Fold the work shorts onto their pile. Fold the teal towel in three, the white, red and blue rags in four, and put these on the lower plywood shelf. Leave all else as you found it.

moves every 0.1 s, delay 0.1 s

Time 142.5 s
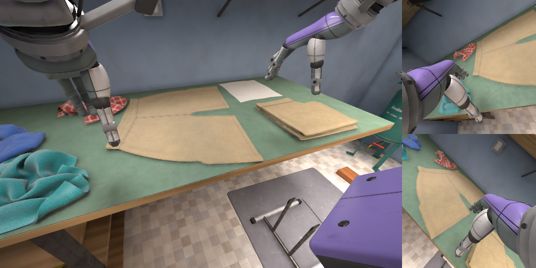C537 R558534348500600500442500581096t515488623i521606624m504606625r487607622e601480261 L463538311500600500558500419096t515512623i521394624m504394625r487393622e417502246 E464536

hold
E501490
E505466
E509432
E514399
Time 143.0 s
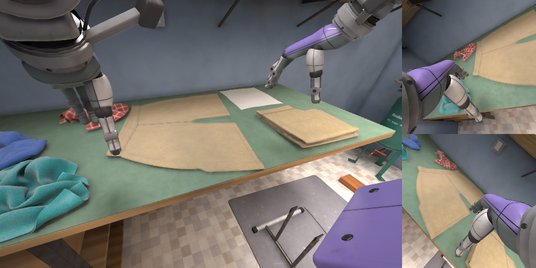C533 R559536347500600500443500582096t515488623i521606624m504606625r487607622e602481260 L464540311500600500557500418096t515512623i521394624m504394625r487393622e417504246 E464532

E516378
E517373
E515385
E512413
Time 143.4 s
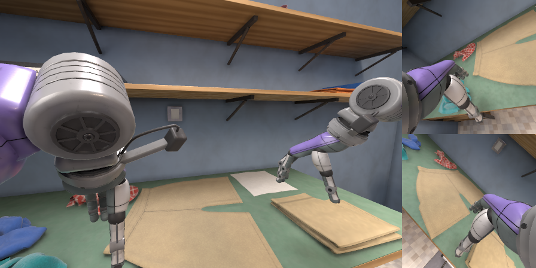C501 R568547342500600500449500586096t515488623i521606624m504606625r487607622e604492253 L470551314500600500551500414096t515512623i521394624m504394625r487393622e419515254 E469500

E507448
hold
hold
hold
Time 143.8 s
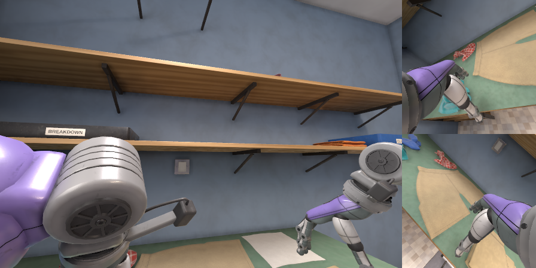C490 R570550342500600500451500587096t515488623i521606624m504606625r487607622e604495251 L472554316500600500549500413096t515512623i521394624m504394625r487393622e419518257 E470490

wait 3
E504502
E520511
E549527
E583545
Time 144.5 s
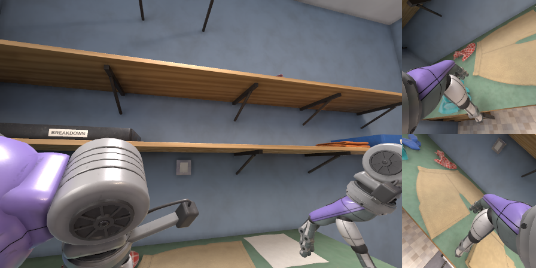C491 R573550341500600500453500588096t515488623i521606624m504606625r487607622e605495249 L474554317500600500547500412096t515512623i521394624m504394625r487393622e420518259 E471491

E614561
E634573
E646579
E645578
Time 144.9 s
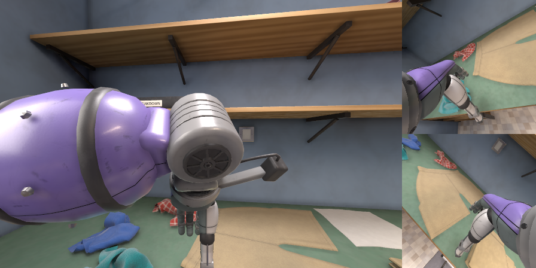C506 R615545293500600500500500600096t515488623i521606624m504606625r487607622e600490197 L517549318500600500499500400096t515512623i521394624m504394625r487393622e442513293 E499506

E630570
E603555
E567536
hold
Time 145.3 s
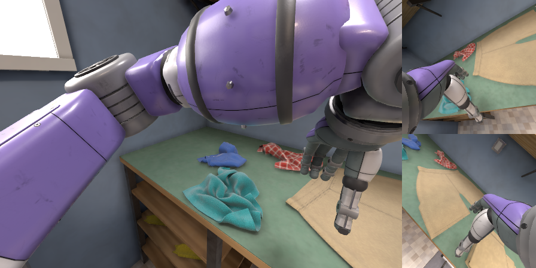C521 R631540231500600500548500588096t515488623i521606624m504606625r487607622e573485154 L557543300500600500452500412096t515512623i521394624m504394625r487393622e479508313 E528521

hold
hold
hold
hold
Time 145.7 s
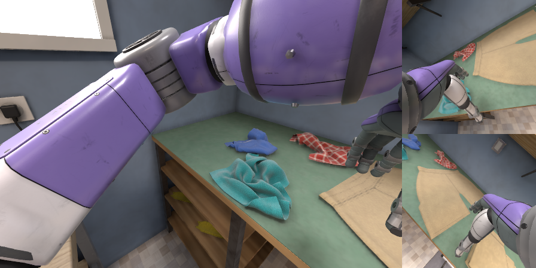C525 R631538215500600500558500581096t515488623i521606624m504606625r487607622e563484146 L565542293500600500442500419096t515512623i521394624m504394625r487393622e489506316 E535525

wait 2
E510505
E535517
E568534
E599550
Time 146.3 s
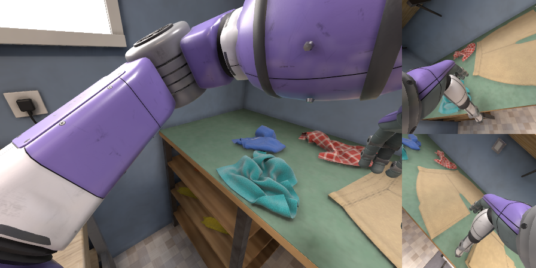C528 R628537201500600500567500574096t515488623i521606624m504606625r487607622e553482140 L572541286500600500433500426096t515512623i521394624m504394625r487393622e499505317 E542528

E616558
E614557
E594547
E561531
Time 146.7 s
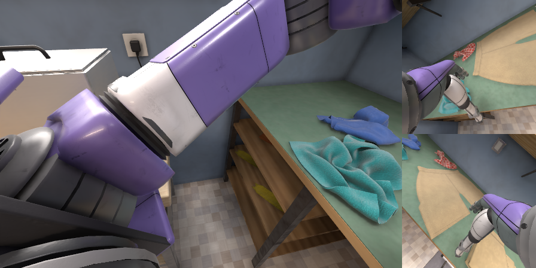C542 R601533148500600500594500535096t515488623i521606624m504606625r487607622e506478128 L590536249500600500406500465096t515512623i521394624m504394625r487393622e539501310 E569542

hold
hold
hold
hold
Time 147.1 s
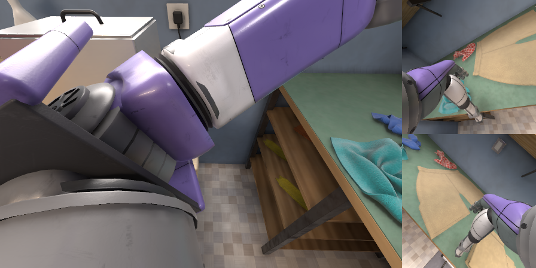C545 R591532139500600500597500525096t515488623i521606624m504606625r487607622e495477129 L591535240500600500403500475096t515512623i521394624m504394625r487393622e547500306 E575545

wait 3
E491500
E475500
E452501
E427502
E403503
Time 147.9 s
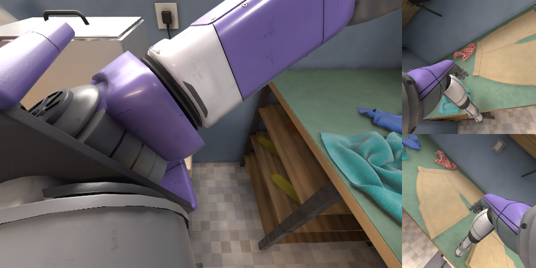C545 R599532146500600500594500533096t515488623i521606624m504606625r487607622e504477128 L590535248500600500406500467096t515512623i521394624m504394625r487393622e541500310 E570545

E380504
E360505
E343506
E331506
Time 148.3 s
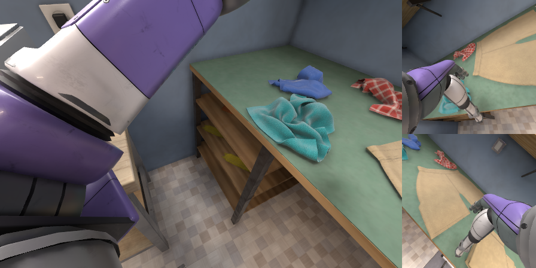C546 R629531209500600500563500577096t515488623i521606624m504606625r487607622e557476144 L569535291500600500437500423096t515512623i521394624m504394625r487393622e495499318 E539546

E322506
E318506
E319506
E323506
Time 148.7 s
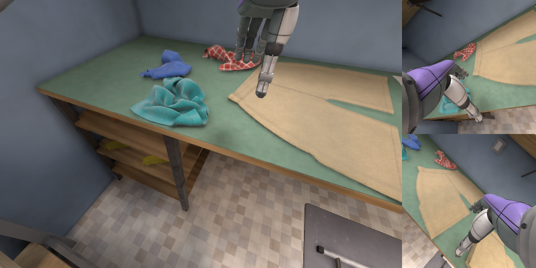C548 R610531304500600500492500600096t515488623i521606624m504606625r487607622e603476207 L510535321500600500508500400096t515512623i521394624m504394625r487393622e437499289 E495548

E329505
E341505
E357504
E376504
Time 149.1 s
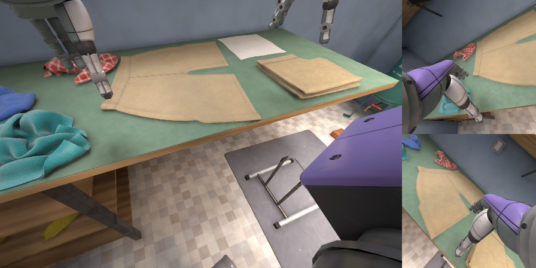C549 R536530357500600500428500569096t515488623i521606624m504606625r487607622e594476280 L449534304500600500572500430096t515512623i521394624m504394625r487393622e416498232 E454549

E398503
E423503
E449502
hold
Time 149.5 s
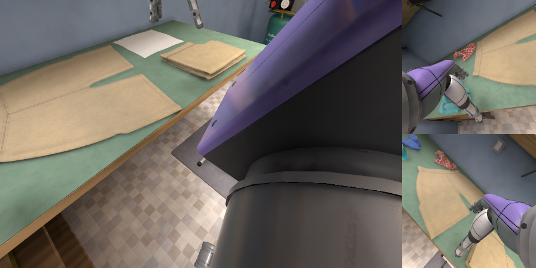C550 R484530361500600500407500536096t515488623i521606624m504606625r487607622e568475313 L425534278500600500593500464096t515512623i521394624m504394625r487393622e423498198 E430550

hold
hold
hold
hold
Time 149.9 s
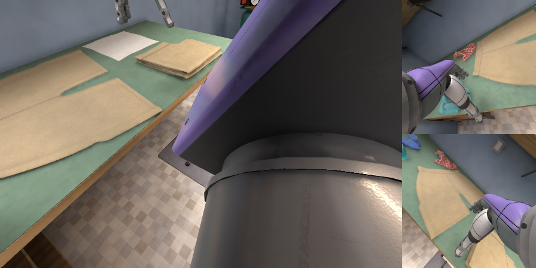C550 R472530358500600500404500527096t515488623i521606624m504606625r487607622e560475319 L421534270500600500596500473096t515512623i521394624m504394625r487393622e427498191 E425550

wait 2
E501493
E506471
E514439
E521405
E527381
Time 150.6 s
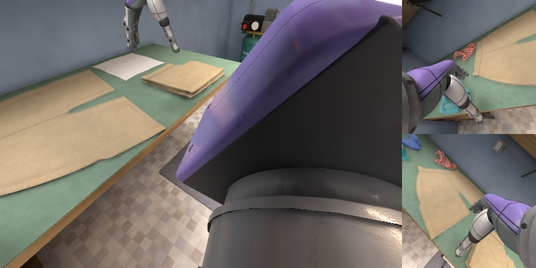C539 R478534358500600500405500531096t515488623i521606624m504606625r487607622e564479314 L423538272500600500595500469096t515512623i521394624m504394625r487393622e425502193 E428538

E528374
E526384
E519412
E512447
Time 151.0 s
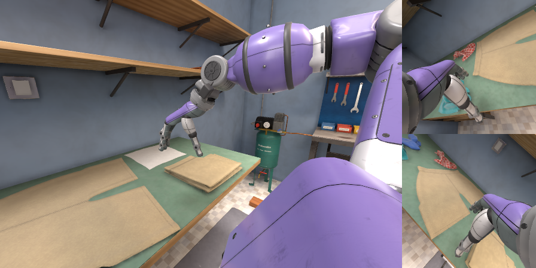C513 R491543359500600500409500541096t515488623i521606624m504606625r487607622e573488306 L428546279500600500591500459096t515512623i521394624m504394625r487393622e421511200 E433512

hold
hold
hold
hold
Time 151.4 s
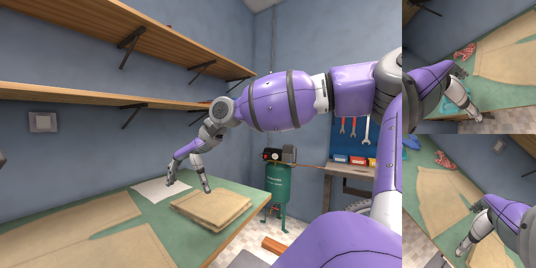C505 R495545360500600500410500544096t515488623i521606624m504606625r487607622e575490304 L429549282500600500590500456096t515512623i521394624m504394625r487393622e420513203 E435505

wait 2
E503504
E521521
E551551
E586584
E615613
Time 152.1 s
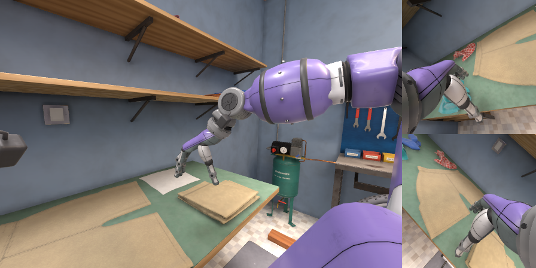C509 R505544359500600500414500550096t515488623i521606624m504606625r487607622e580489298 L434548287500600500586500450096t515512623i521394624m504394625r487393622e418512209 E439509

E633630
E637635
E624622
E600598
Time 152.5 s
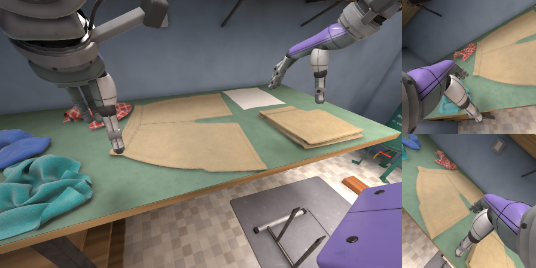C539 R568534342500600500449500586096t515488623i521606624m504606625r487607622e604479252 L470538314500600500550500414096t515512623i521394624m504394625r487393622e419502254 E469538

E565563
hold
hold
hold
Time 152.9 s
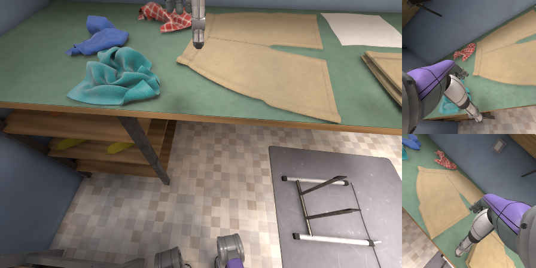C558 R602528317500600500481500598096t515488623i521606624m504606625r487607622e605473220 L500532323500600500518500402096t515512623i521394624m504394625r487393622e431496284 E489558

hold
hold
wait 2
B504498497
B512493492
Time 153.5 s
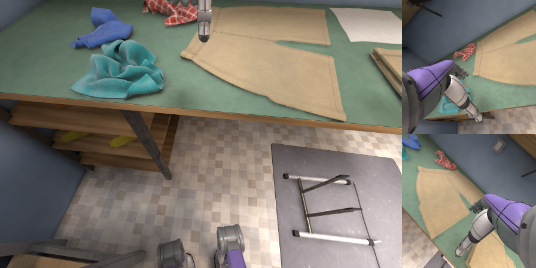C559 R603528316500600500483500599096t515488623i521606624m504606625r487607622e605473219 L501531324500600500517500401096t515512623i521394624m504394625r487393622e432496285 E490559

B523487486
B534482479
B542477473
B548473469
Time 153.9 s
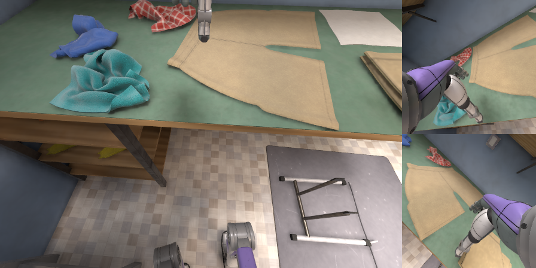C559 R603527316500600500483500599096t515488623i521606624m504606625r487607622e605473219 L501531324500600500517500401096t515512623i521394624m504394625r487393622e432496285 E490559

B554469466
B558467464
B558467463
B556468463
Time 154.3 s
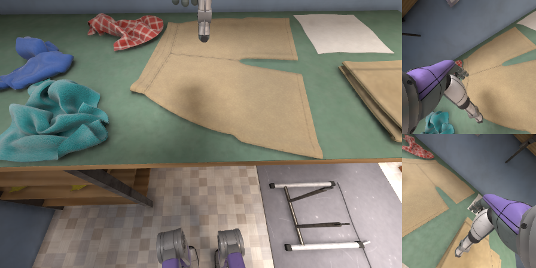C559 R603528316500600500483500599096t515488623i521606624m504606625r487607622e605473218 L501532324500600500517500401096t515512623i521394624m504394625r487393622e432496285 E490559

B554469465
B549472469
B543476473
B535481477
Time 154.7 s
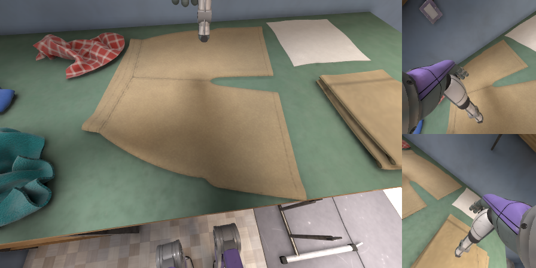C559 R603528316500600500483500599096t515488623i521606624m504606625r487607622e604473217 L501532324500600500517500401096t515512623i521394624m504394625r487393622e430496281 E490559

B525486483
B515491490
hold
hold
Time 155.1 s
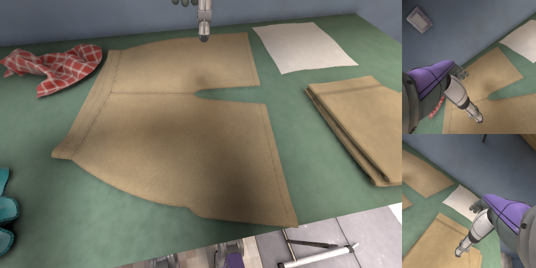C559 R603528316500600500483500599096t515488623i521606624m504606625r487607622e605473218 L501532324500600500517500401096t515512623i521394624m504394625r487393622e432496285 E490559

hold
hold
hold
hold
